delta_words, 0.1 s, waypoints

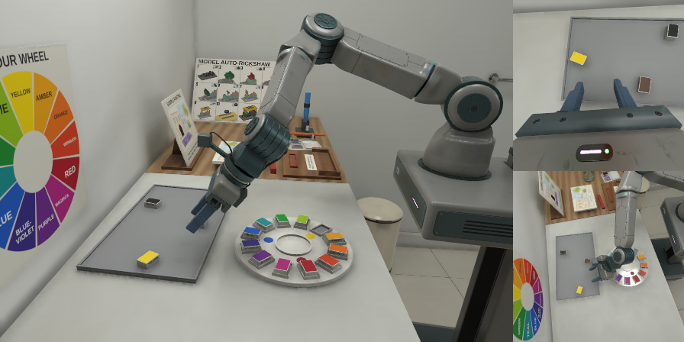R -109 375 665, -61 79 1, 0 -2 100, 51. Base. Camera 463, 1 37 93, 100 -4 0

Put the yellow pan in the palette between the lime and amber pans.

R left 50 down 8 near 19 cw 14 B500500500
